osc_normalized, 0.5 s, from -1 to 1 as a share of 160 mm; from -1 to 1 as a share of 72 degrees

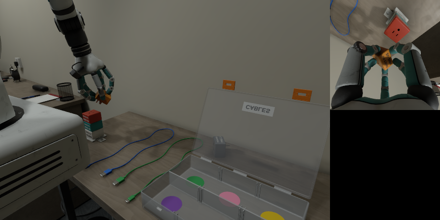R 497 287 914, 24 -4 -97, 41 91 6, 45, tips 0 -32 147, 28 -9 145, 17 24 146, -18 25 146, -30 -10 146. Base. Camera 14 -338 1120, 77 54 -35, 56 -83 -4

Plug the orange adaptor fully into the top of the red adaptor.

[-0.267, -0.006, 0.004, -0.192, -0.249, 0.256, 0.61, 0.000, 0.000, 0.000, 0.000, 0.000, 0.000, 0.000, 0.000, 0.000, 0.000, 0.000, 0.000, 0.000, 0.000, 0.000, 0.000, 0.000, 0.000]
